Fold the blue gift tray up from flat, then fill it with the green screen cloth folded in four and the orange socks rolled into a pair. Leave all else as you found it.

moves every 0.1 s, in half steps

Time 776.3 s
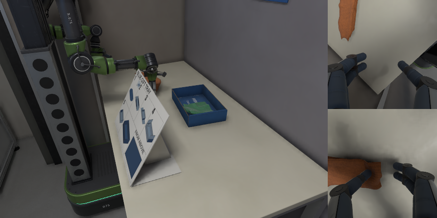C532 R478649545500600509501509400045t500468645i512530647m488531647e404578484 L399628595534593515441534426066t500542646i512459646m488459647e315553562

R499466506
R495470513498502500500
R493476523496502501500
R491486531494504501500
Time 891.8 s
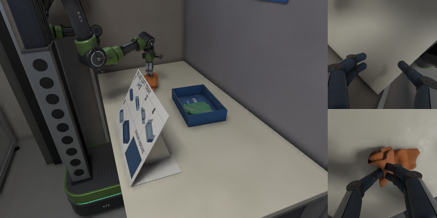C532 R474633572499600493485493401001t500494646i512512647m488511647e414577494 L399628595534593515441534426066t500542646i512459646m488459647e315553562

R504498521498500502500
R503498525498500502500
R504498528
R503498525498500500500
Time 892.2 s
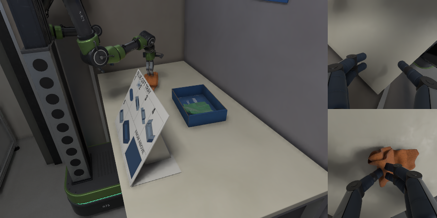C532 R475633575498600492485492401001t500494646i512512647m488511647e417576498 L399628595534593515441534426066t500542646i512459646m488459647e315553562

R503498525498500500500
R503496525498500500500
R503498523
R502498521502500500500
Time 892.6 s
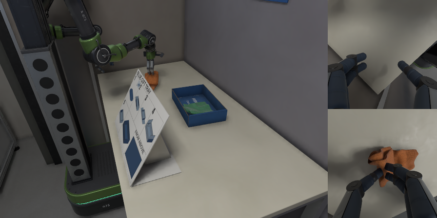C532 R476633579498600491485490402001t500494646i512512647m488511647e419576501 L399628595534593515441534426066t500542646i512459646m488459647e315553562

R501496515511500498500
R499496504521500496500
R499494496532500495500
R498494489538500494500
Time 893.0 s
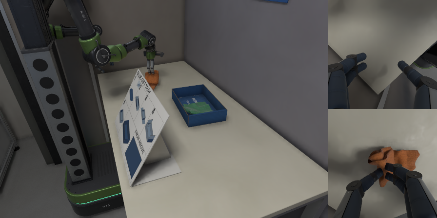C532 R476632581500600499485499401001t500494646i512512647m488511647e418576499 L400628595534593515441534426066t500542646i512459646m488459647e315553562

R497494485540500494500
R498494481542500495500
R496496479542500495500
R496498479542500495500
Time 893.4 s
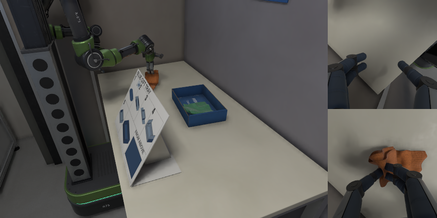C532 R476632579502598521486521403001t500494646i512512647m488511647e411577490 L399628595534593515441534426066t500542646i512459646m488459647e315553562

R497498477542500493500
R497498477541502492500
R495498474541502492500
R495498474540502494500
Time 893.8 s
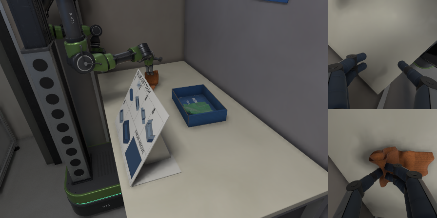C532 R475631577506591542487542410001t500494646i512512647m488511647e403578483 L399628595534593515441534426066t500542646i512459646m488459647e315553562

R495500474540500494500
R498502473540500494500
R496504472538500494500
R496504471538500494500
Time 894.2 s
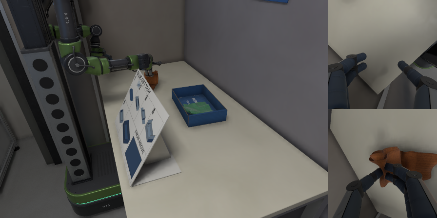C532 R475631573508581558488558419001t500494646i512512647m488511647e398577480 L399628595534593515441534426066t500542646i512459646m488459647e315553562

R496504472538500494500
R496504471538502494500
R497504475534502495500
R498502479526502495500
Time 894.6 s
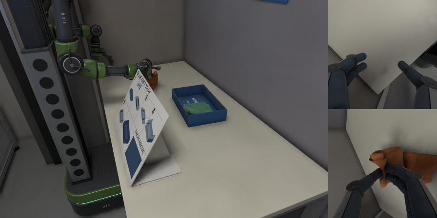C532 R474632569511566574490575435000t500494647i512512647m488511647e394577479 L399628595534593515441534426066t500542646i512459646m488459647e315553562

R499500485517500498500
hold
R501500496504500499500
R500500500
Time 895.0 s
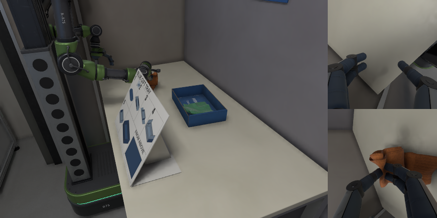C532 R474632567512561579491580440000t500494647i512512647m488511647e394577480 L399628595534593515441534426066t500542646i512459646m488459647e315553562

hold
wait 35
R498502498
R499504496
R498508489502500500500
